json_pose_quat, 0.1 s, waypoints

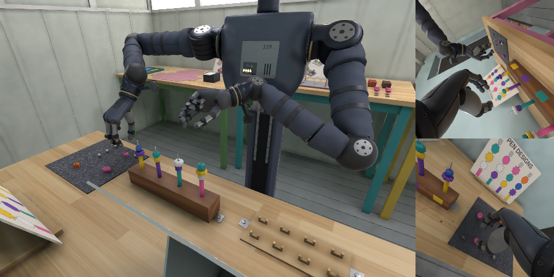R 426 -355 71, 0 0 -100, 99 -12 0, 30, tips 14 24 125, 24 69 126, 6 69 126, -10 41 66, -21 39 59. L 408 -97 169, 96 -11 -26, 12 99 0, 28, tips 15 -25 124, 24 -69 126, 6 -68 125, -10 -40 66, -21 -39 60. Base. Camera 885 204 407, -79 -41 -46, -45 89 -3
{"right": {"position": [0.426, -0.355, 0.071], "rotation": [0.000, 0.749, 0.662, -0.003], "gripper": 0.030, "thumb": [0.014, 0.024, 0.125], "index": [0.024, 0.069, 0.126], "middle": [0.006, 0.069, 0.126], "ring": [-0.010, 0.041, 0.066], "little": [-0.021, 0.039, 0.059]}, "left": {"position": [0.408, -0.097, 0.169], "rotation": [0.607, 0.048, 0.792, -0.035], "gripper": 0.028, "thumb": [0.015, -0.025, 0.124], "index": [0.024, -0.069, 0.126], "middle": [0.006, -0.068, 0.125], "ring": [-0.010, -0.040, 0.066], "little": [-0.021, -0.039, 0.060]}, "base": [0.000, 0.000, 0.000]}

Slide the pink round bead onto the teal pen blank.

{"right": {"position": [0.422, -0.370, 0.038], "rotation": [0.003, 0.750, 0.662, -0.001], "thumb": [0.015, 0.024, 0.125], "ring": [-0.010, 0.041, 0.065], "little": [-0.022, 0.039, 0.059]}, "left": {"position": [0.409, -0.098, 0.168]}}
